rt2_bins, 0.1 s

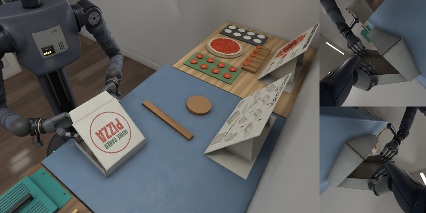R 493 -128 128, 97 24 5, -24 97 -8, 0, tips 16 38 123, 20 53 124, 4 52 123, -12 50 121, -26 55 109. L 480 55 127, 99 -12 4, 12 99 8, 13, tips 14 -31 125, 21 -57 125, 4 -60 125, -13 -56 121, -27 -58 109. Base. Camera 1062 -278 821, -48 50 -72, 70 71 3

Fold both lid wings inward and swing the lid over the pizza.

0 128 127 128 128 128 128 255 128 128 128 128 126 127 128 128 128 128 127 128 127 127 128 128 128 129 128 127 128 206 128 128 128 128 128 128 128 128 128 128 127 128 128 126 128 128 128 128
